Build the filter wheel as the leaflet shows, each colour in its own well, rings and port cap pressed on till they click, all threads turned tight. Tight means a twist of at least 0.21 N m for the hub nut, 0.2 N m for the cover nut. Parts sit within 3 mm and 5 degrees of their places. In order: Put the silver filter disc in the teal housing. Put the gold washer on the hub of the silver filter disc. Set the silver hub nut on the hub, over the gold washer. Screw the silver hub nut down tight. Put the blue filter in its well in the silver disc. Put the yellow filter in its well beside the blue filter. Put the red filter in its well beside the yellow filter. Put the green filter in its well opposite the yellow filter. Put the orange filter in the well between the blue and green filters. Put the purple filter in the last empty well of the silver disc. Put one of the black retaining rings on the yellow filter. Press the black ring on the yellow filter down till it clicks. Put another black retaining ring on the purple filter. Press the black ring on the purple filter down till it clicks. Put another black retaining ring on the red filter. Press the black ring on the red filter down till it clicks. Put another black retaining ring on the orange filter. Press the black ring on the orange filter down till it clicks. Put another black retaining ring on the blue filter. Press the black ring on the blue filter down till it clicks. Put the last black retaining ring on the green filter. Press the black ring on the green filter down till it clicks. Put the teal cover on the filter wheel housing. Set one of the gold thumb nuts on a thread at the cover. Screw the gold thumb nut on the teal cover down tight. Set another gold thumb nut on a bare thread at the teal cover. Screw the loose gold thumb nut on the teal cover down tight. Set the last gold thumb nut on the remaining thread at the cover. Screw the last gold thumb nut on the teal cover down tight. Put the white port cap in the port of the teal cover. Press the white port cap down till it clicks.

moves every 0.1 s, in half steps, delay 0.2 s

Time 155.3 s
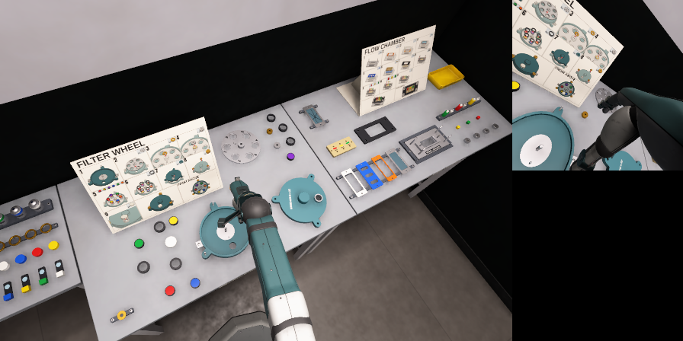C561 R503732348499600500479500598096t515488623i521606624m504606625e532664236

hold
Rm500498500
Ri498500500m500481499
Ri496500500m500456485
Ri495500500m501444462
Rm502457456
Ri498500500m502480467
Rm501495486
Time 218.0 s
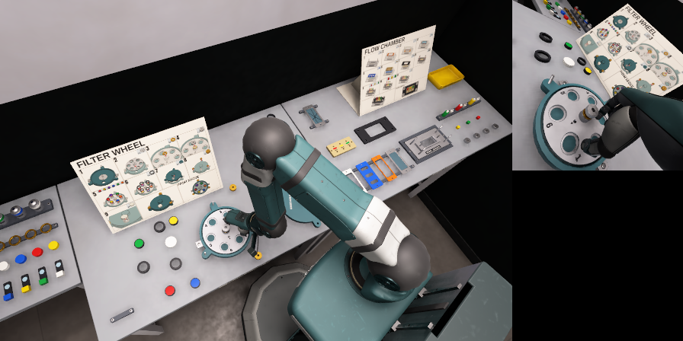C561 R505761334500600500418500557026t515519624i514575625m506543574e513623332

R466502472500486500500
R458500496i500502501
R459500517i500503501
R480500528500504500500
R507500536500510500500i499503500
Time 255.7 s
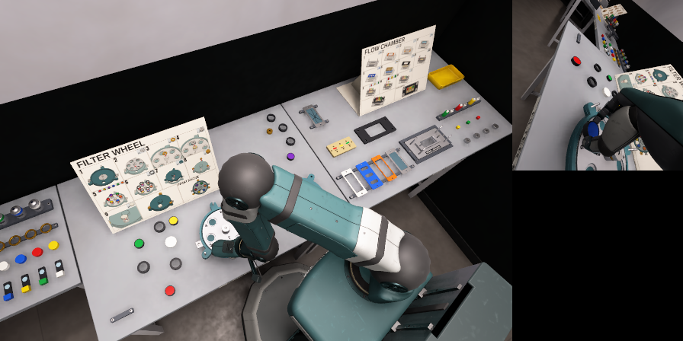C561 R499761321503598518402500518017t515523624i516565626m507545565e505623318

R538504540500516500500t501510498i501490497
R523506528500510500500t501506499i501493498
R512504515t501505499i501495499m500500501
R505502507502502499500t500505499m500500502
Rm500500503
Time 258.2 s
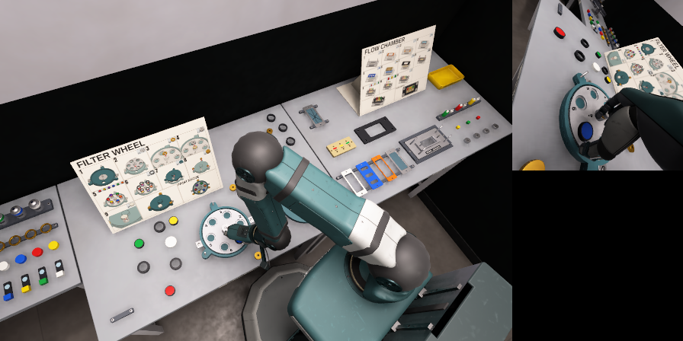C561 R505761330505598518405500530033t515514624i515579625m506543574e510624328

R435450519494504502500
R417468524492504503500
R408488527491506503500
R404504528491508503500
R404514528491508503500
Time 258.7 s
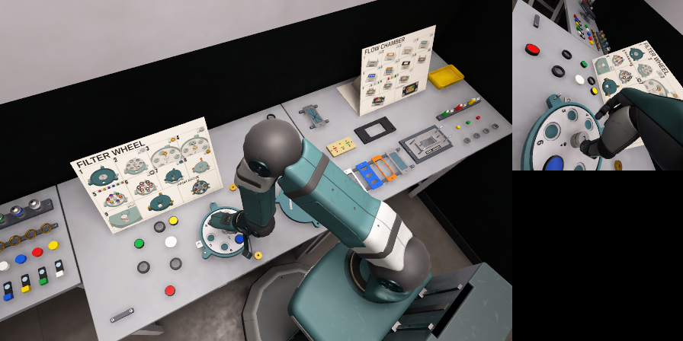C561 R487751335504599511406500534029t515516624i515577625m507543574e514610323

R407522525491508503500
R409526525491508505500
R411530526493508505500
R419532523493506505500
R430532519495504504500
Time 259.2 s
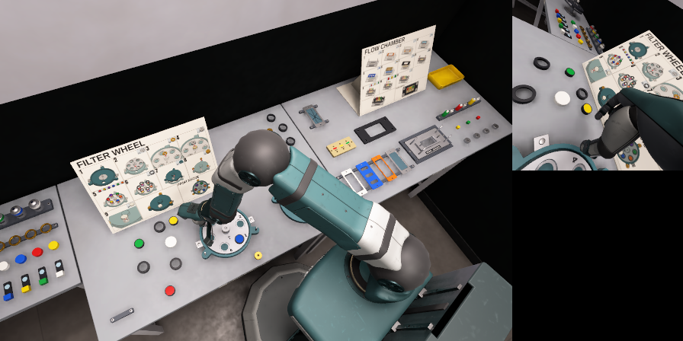C561 R461757342502600502409501541029t515516624i515577625m507543574e509619322

R444528516497502503500
R461522510
R477516506
R491510503
R496504501
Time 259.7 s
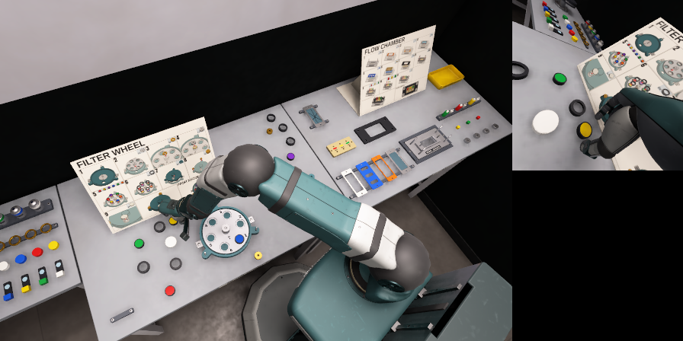C561 R448764346500600500410500543029t515516624i515577625m507543574e505630322

hold
hold
hold
R500508500
R499516503
R499522503
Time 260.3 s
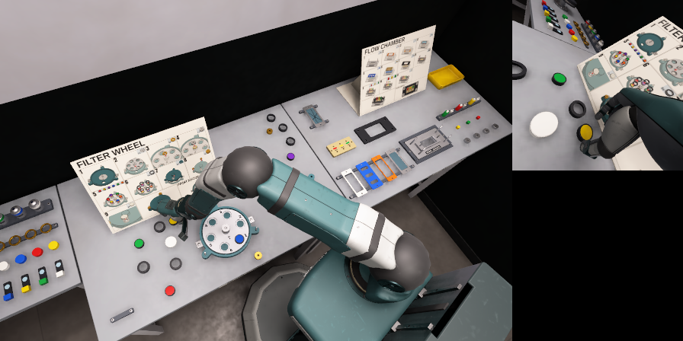C561 R447765346500600500410500543029t515516624i515577625m507543574e505631322

R500524500t500504500i500495500
R500520500
R500514500t500504500i500495500
R500508500t500504500i500495500
Rt500504500i500495500
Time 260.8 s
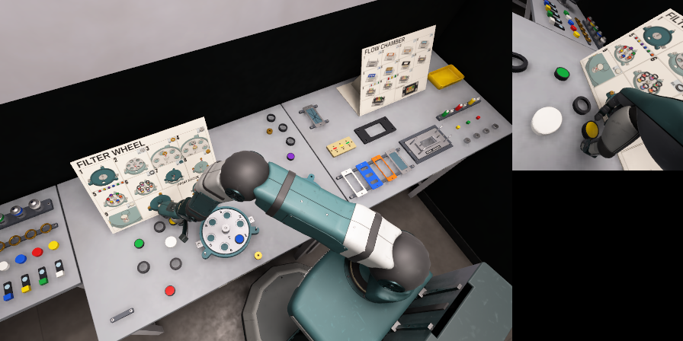C561 R447771346500600500410500543024t515519624i515573625m507543574e504636323

Rt500504500i500495500
Rt500505500i500495500
Rt500505500i500495500
Rt500502499i500498499
R502498499t500505498i501494498m500500499
R504488499t500509497i501490497m500500497
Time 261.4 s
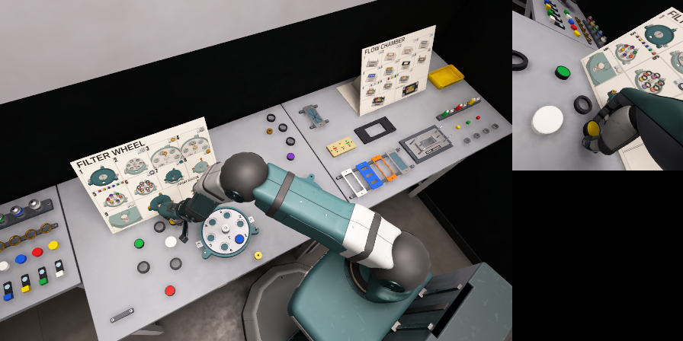C561 R447771346500600500410500543016t515524625i515568626m507543574e504637323

R509474497t501511498
R531472487t501510498m500500497
R552472475m500500497
R572476463m500500497
R584480457m500500497
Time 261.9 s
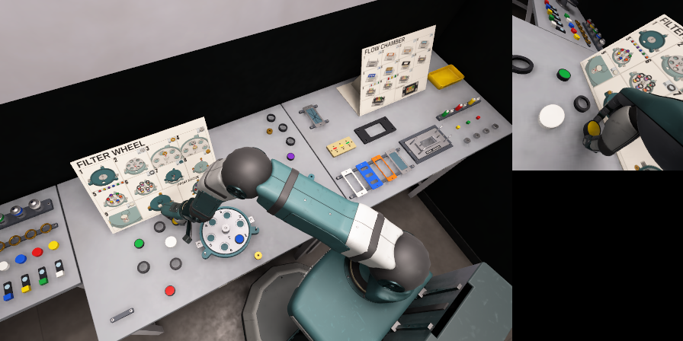C561 R453766343500600500410500543015t515525624i515567625m507544570e505629322

R590484455
R592488454m500500497
R592492454
R588494455m500500497
R577498461
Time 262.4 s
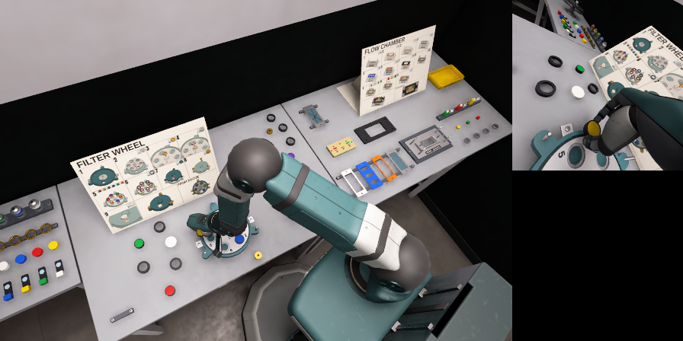C561 R478761331499600500410499543015t515525624i515567625m507544566e507621321

R563500469499498498500
R545504477i502490498m500501498
R529506485
R514506493
R506502498
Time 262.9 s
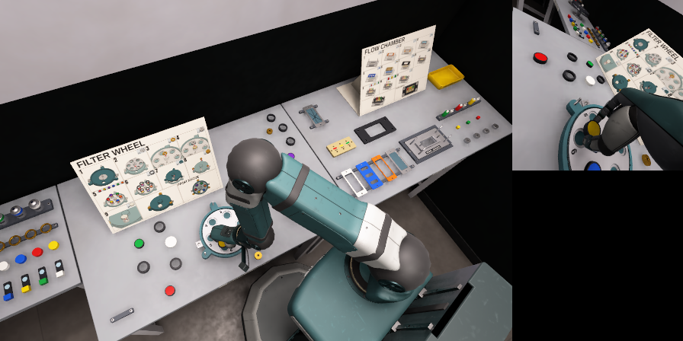C561 R493761323500600500409500542016t515525624i515567625m507544563e507622321

hold
hold
R498508501
R498518501
R498522501
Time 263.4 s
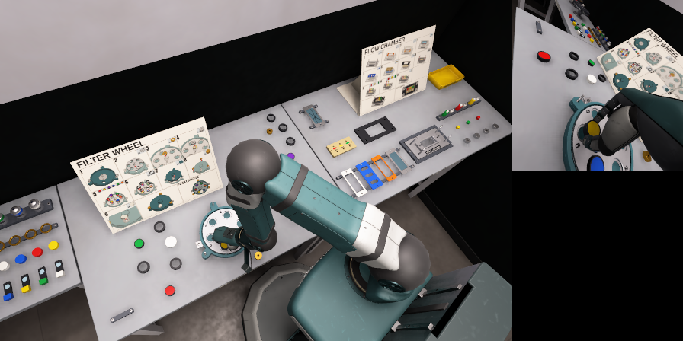C561 R494763322500600500409500543016t515525624i515567625m507545562e506623321

R500520500t500507499i501493499
R502516499t500502500i500498500
R500510500t500499500i500501500
Rt500497500i500503500
R500504500t500496500i500506500
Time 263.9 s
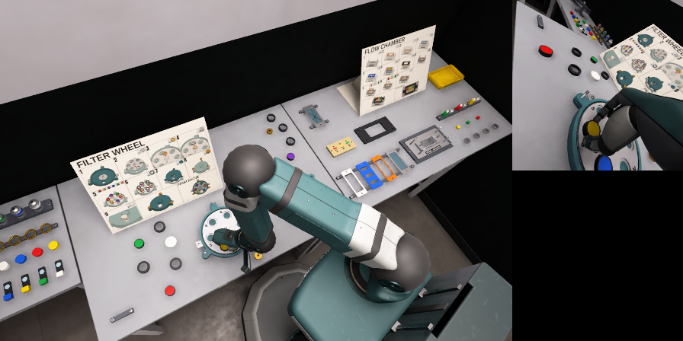C561 R493767322500600500409500542017t515524624i515567625m507545562e505628321

hold
Rt500497500
Rt501497500i500505500
Rt501497500
R502500499i500505501
R502488499
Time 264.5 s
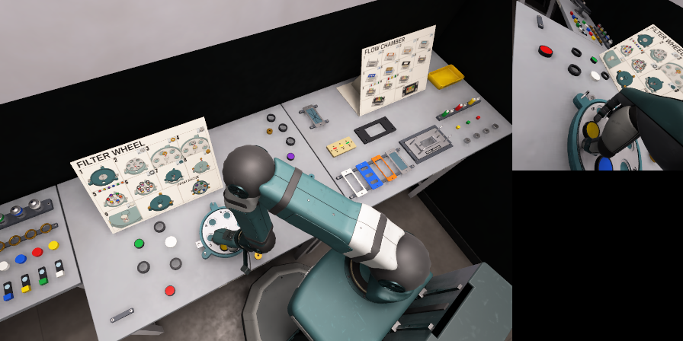C561 R493767322500600500409500542023t515520624i516572625m507545562e505628321

R497474499t500498500i500506500m500499503
R479466495500496500500i500502500m500499506
R458464490500492500500m499500507
R435472479500486500500m499500506
R418484466500482500500m500500506
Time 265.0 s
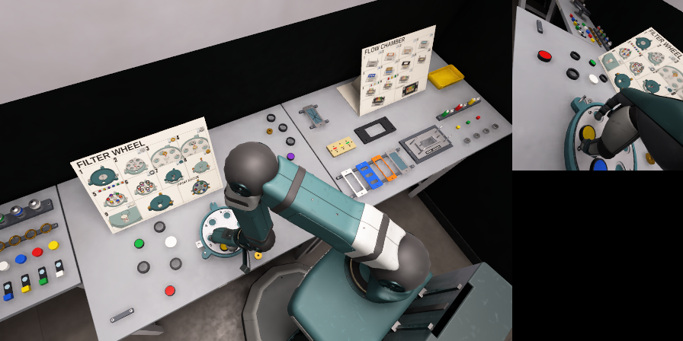C561 R489760321500600500408500540028t516517624i516577626m507544568e506620318

R412494455500482500500
R414502446500480500500m500500503
R420506438500480500500
R428510430498480501500
R438512423498480501500
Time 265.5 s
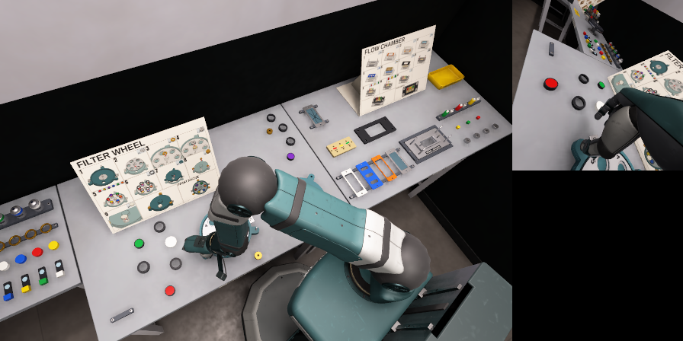C561 R466759309501600500403500523028t515517624i516577626m506544574e502619304

R446514422501480502500
R460516430501484502500
R470514441498488501500
R482512456498490501500
R489512470
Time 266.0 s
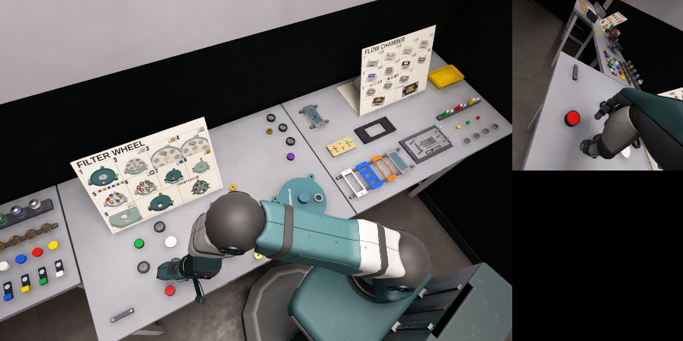C561 R454763292500600500400500507028t515517624i516577626m506544574e499624291

R495508485500496500500
R498502494500498500500
hold
hold
hold
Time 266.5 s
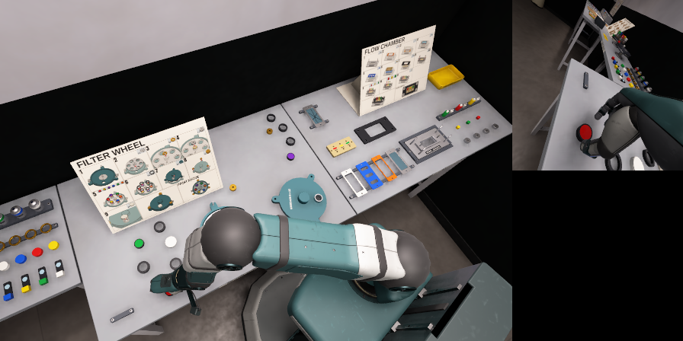C561 R451765287500600500400500503028t515517624i516577626m506544574e498626289

R500508500
R500518500
R500522500
R498522501t500505500i500495499
R500520500
R500514500i500495500
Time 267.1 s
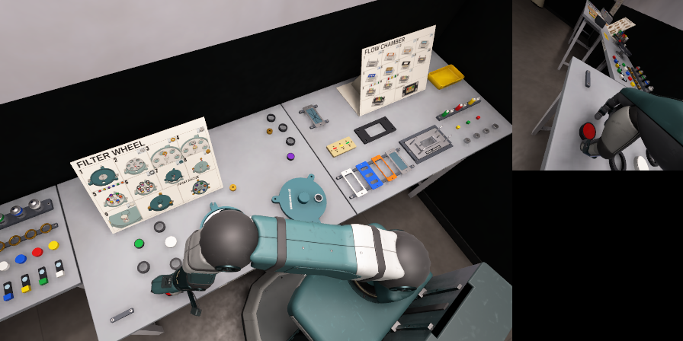C561 R451769286500600500400500503027t516518624i516576626m506544574e497630289

R500508500t499504500i499497500
Ri499497500
Rt500503500i500496500
Rt500504500i500496500
Rt500504500i500496500
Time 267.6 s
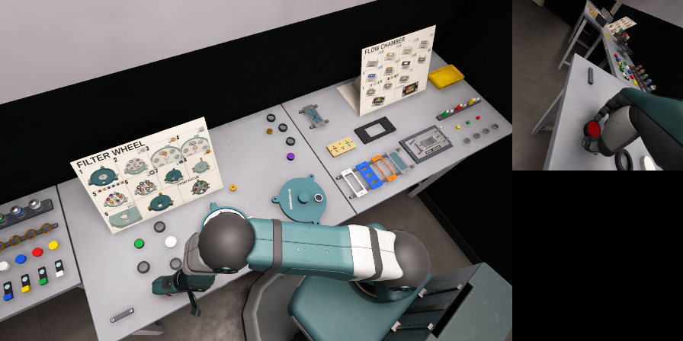C561 R451771286500600500400500503018t515524624i515570625m506543574e496632289

Rt500499500i500499500
R501498502t500503499i500496499
R500486506500502500500t501507498i501492498m500500497
R501474515t501511498i501490498
R507472536500508500500m500500497
R514474561500514500500m500500497
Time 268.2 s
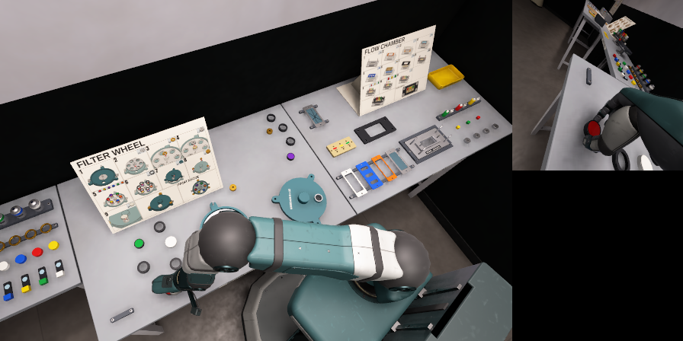C561 R451768288500600500400500504015t515526624i515568625m506544572e497629290

R522478584500520500500t500508498i501492498m500500497
R533480597500522500500t500504499i501495499m500500497
R548484597500524500500m500500497
R557486594500524500500
R567490586502522499500t500506499m500501498
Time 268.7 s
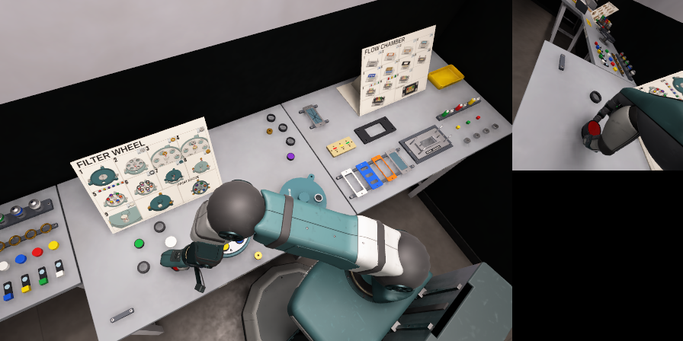C561 R460762312500600500403500525015t515525624i516568625m506544567e501623304

R573492578502522499500t501507499i501493499m500501498
R572496563500520500500t501508498i501492498m500501498
R566500546500516500500t501509498i501491498m500500498
R550504531501512497500t501510498i501490498m500500498
R533506520501508497500t500506499i500494499
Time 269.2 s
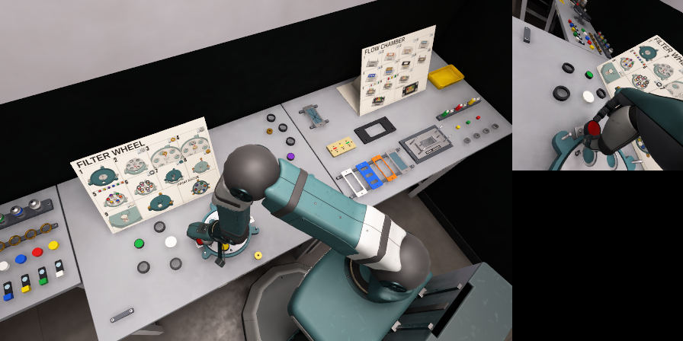C561 R477761327499600500409499541015t515526624i516568625m506545564e507620318

R517504513t501503499i500496499m500500501
hold
Rm500500503
hold
hold
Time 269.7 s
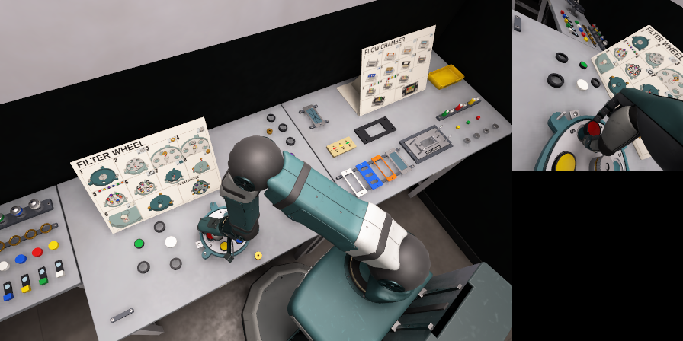C561 R481762330500600500410500544016t516525624i515568625m506545566e508621321

R500510500500500500500
R499518498
R497520499
R497520499t500503500i500497500
R500516500t500501500i500499500
R500510500t500499500i500501500
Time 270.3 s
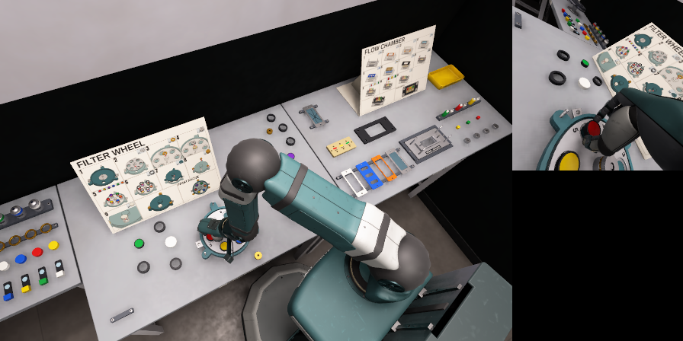C561 R481765330500600500410500544016t516525624i515568625m506545566e506625322

Rt500497500i500503500
Rt500496500i500505500
hold
hold
Ri500504500
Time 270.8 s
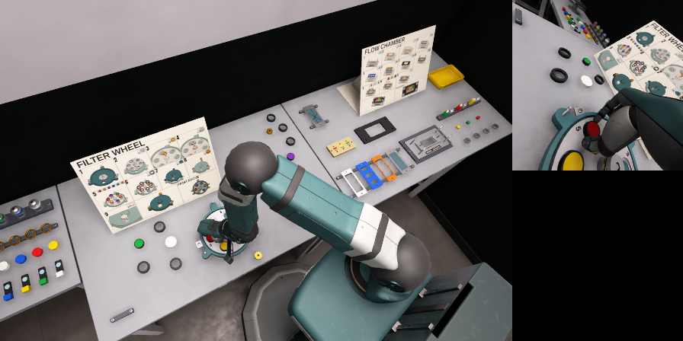C561 R481767330500600500410500544021t515521624i515570625m506545566e506626322

hold
R500500500i500504501
R500488500
R494476500t500497500i500506500m500500502
R471474498500496500500i500503500m500499505
R447478494500492500500t500497500i500501500m500499505
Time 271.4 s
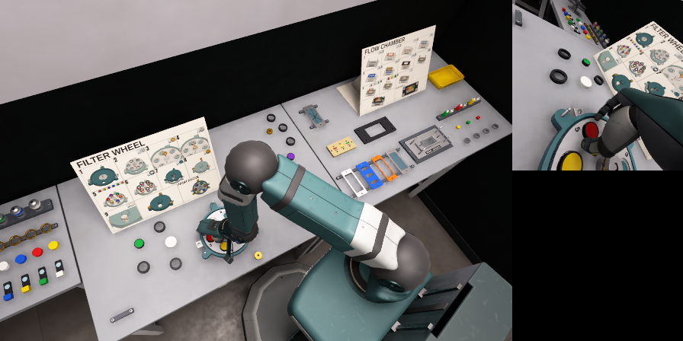C561 R481764330500600500410500544025t515520624i515576626m506545566e507624322

R423486494500490500500m500499505
R408492493500490500500
R401496491500490500500m500500503
R399498490500490500500
R399502490500492500500
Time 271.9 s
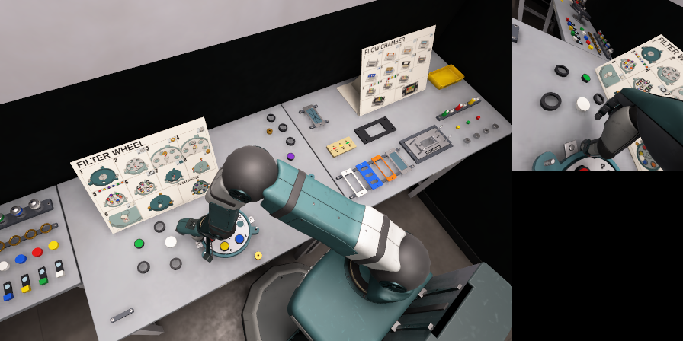C561 R459761328500600500407500536028t515517624i515577626m506543573e504622315

R400504489501492502500
R402504489501492502500
R407506489500494500500
R418508491501494502500
R434510494501496502500
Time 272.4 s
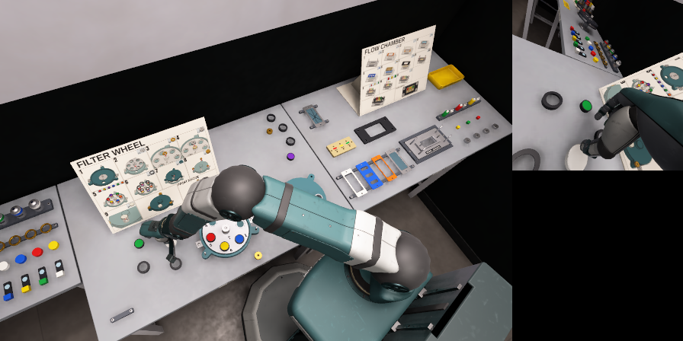C561 R432762326501600500404501528028t515517624i515577626m506543574e500631310

R456510495
R471508496501498502500
R484504497
R496502499
hold
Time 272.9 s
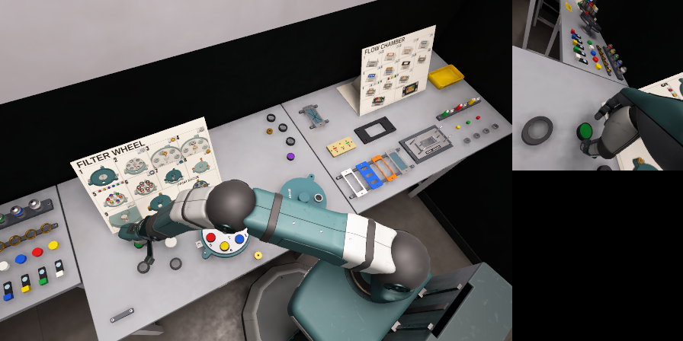C561 R421765325500600500403500526028t515517624i515577626m506543574e498640308

hold
R500508500
R498518501
R498524501
R500524500t500505500i500494499
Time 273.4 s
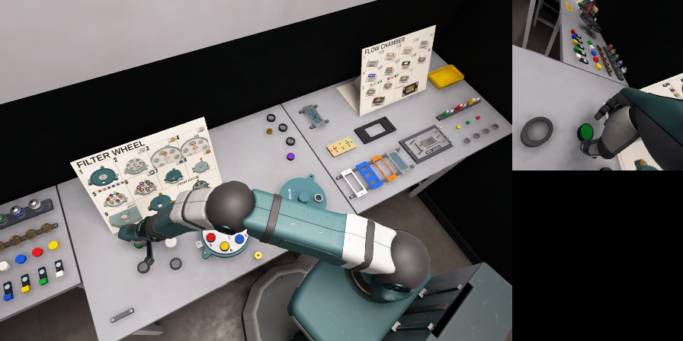C561 R420767325500600500403500526028t515517624i515577626m506543574e498642308

R500518500
R500514500i500495500
Rt500504500i500496500
R501502502t500503500
Rt500503500i500495500
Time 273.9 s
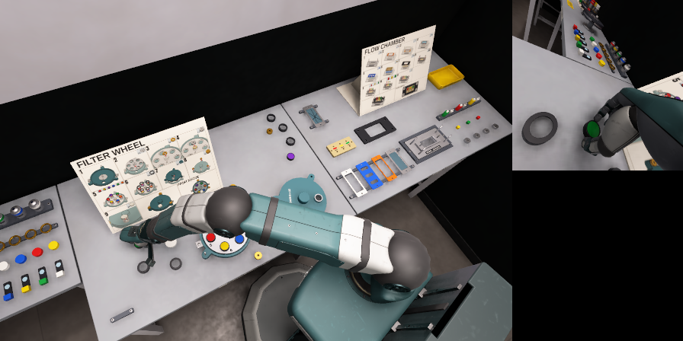C561 R420771325500600500403500526019t515523624i516570625m506543574e497646308

Rt500504500
Rt500501500i500501500
Rt500503499i500497499m500500499
R502498499t500507498i501493498m500500497
R503486501t500510498i501489498
R508470504m500500497
R529462511500504500500m500500497
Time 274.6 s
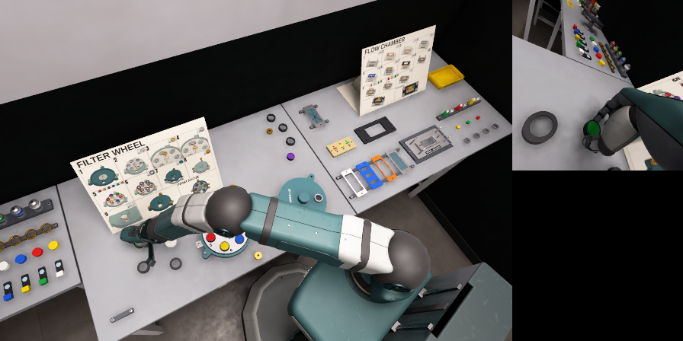C561 R421770325500600500403500526015t515525624i516568625m506544572e498645308

R556464520500506500500t501510498m500500497
R579470529500510500500m500500497
R593478534499512498500m500500497
R602486535499514498500
R604490539499514498500m500500497
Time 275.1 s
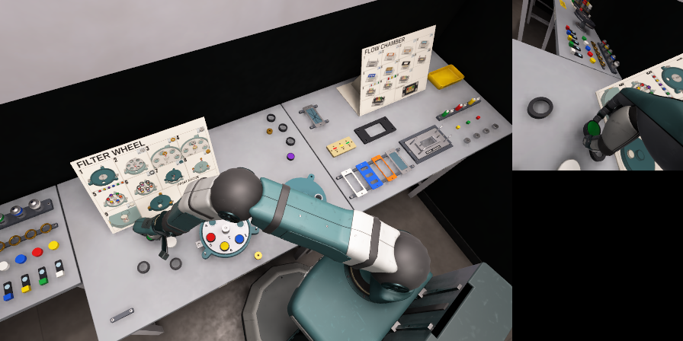C561 R440761332499600500406500534015t515525624i515567625m506544567e501629313

R604492539499514498500
R604496541500516500500m500500497
R604498541500518500500
R604500541499518498500
R604502539499518498500m500501499
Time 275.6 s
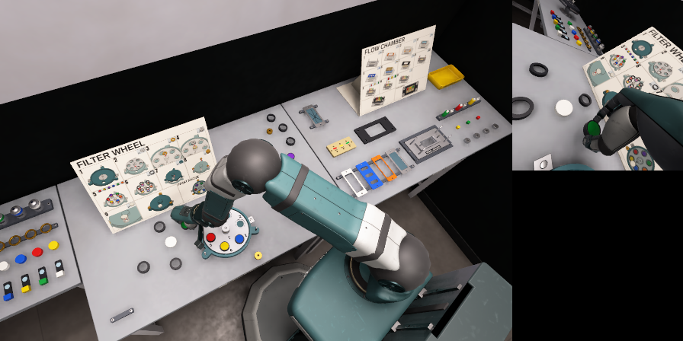C561 R465759341499600500411499546015t515525624i515567625m507544564e508621323

R601504538499520498500
R590506536500518500500
R575506530502516499500
R553508523499512498500
R535508515499508498500
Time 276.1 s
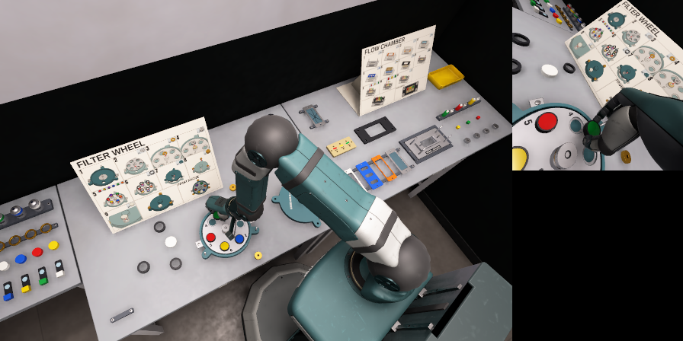C561 R490761349499600500421499561016t515525624i515567625m506545563e516620334

R520506508
hold
hold
R501500502
hold
hold
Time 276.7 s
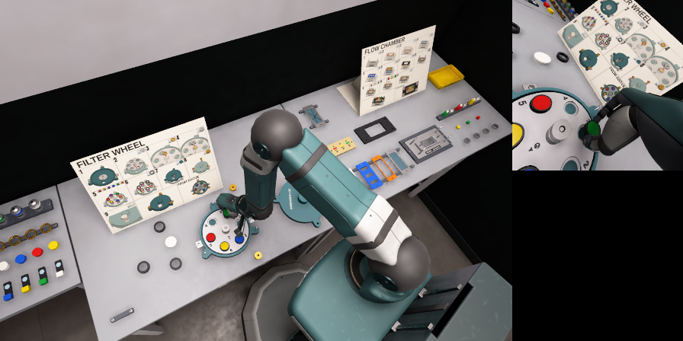C561 R495762351500600500423500564016t515525624i515567625m506545563e518621337

R501508502
R499516503
R498520501
R498520501t501507499i501493498
R500516500t500502500i500498500
R500510500t500499500i500501500
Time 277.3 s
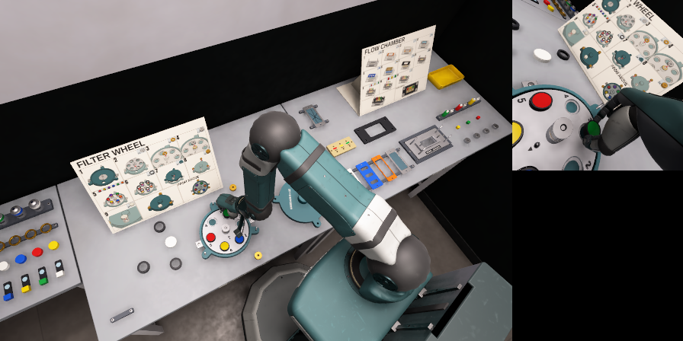C561 R494765352500600500423500564016t515525624i515567625m506545563e517625338

R500506500t500497500i500503500
Rt500495500i500506500
R500504500500500500500t500495500i500508500m500499505
Rt500494500i500509500m500498507
Ri500508500m500498508
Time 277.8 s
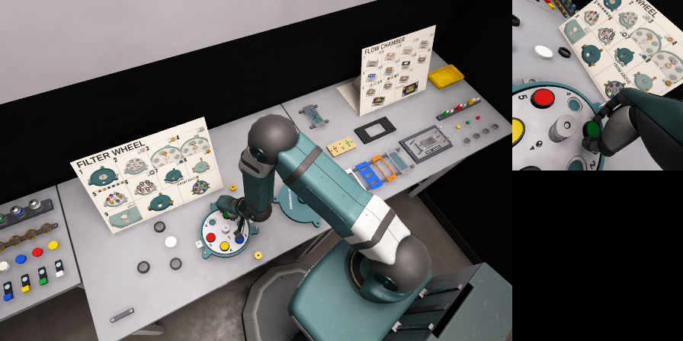C561 R494767352500600500423500564020t515522624i515569625m506545563e516626338

Rt500495500m500500506
R500500500m500501505
R501488502t500502500i500499500
R505476507500502500500t501506500i500496500m500500501
R515474522498510501500t501505500i500497500
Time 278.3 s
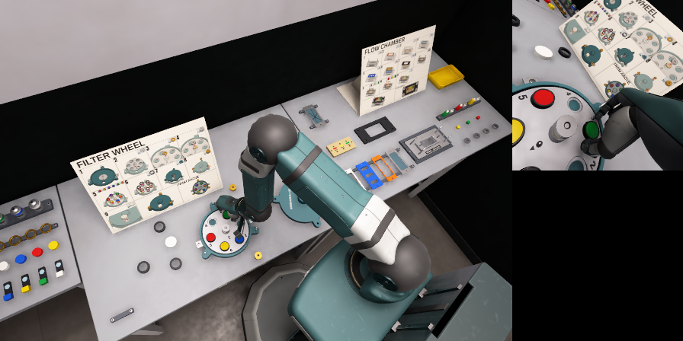C561 R494766352500600500423500564029t515517624i515578625m506543574e517625338

R524480542497518503500t500499500i500499500
R527490558496526506500t500496500i500502500m500500501
R530496566494532506500
R528498566493532509500
R526498567493532509500t500499500
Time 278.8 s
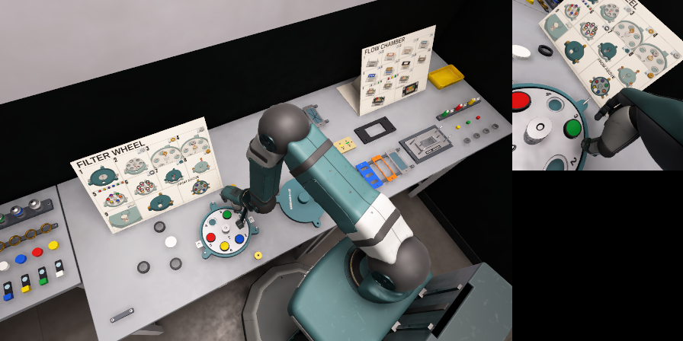C561 R500762363496600497436500577027t515518624i515576625m506543574e524621344

R525500568493532511500
R522502566494532513500
R519504565494532513500
R518504566495532515500
R515506565495532517500
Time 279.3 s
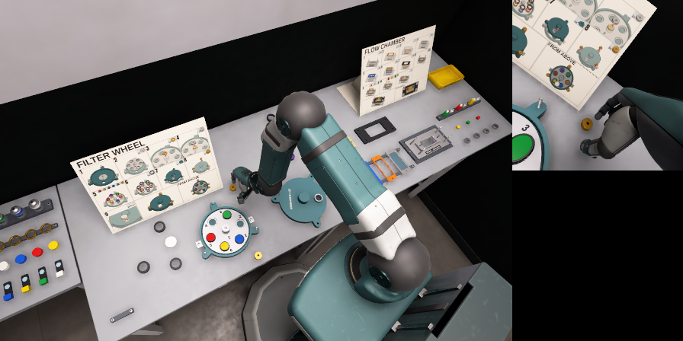C561 R505762379485599493460500592028t515517624i515576625m506543575e533623352

R511506566497530516500
R508506569498530518500
R506506570499530520500
R501508572499528520500
R496510576499528522500
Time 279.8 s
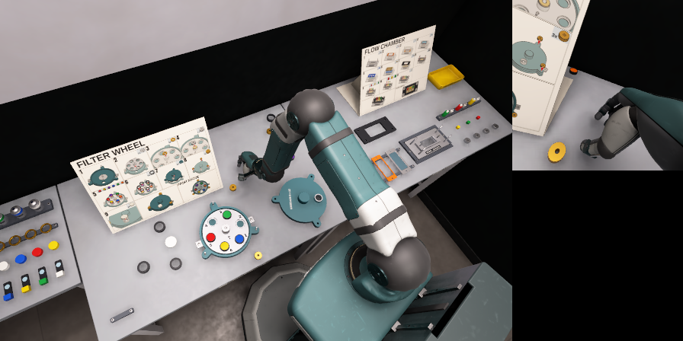C561 R506763399465594497491500600028t515517624i515576625m506543575e539629358

R488510583502526523500
R479512588504524522500
R468514588502516518500
R458512583502510512500
R451510575502502506500
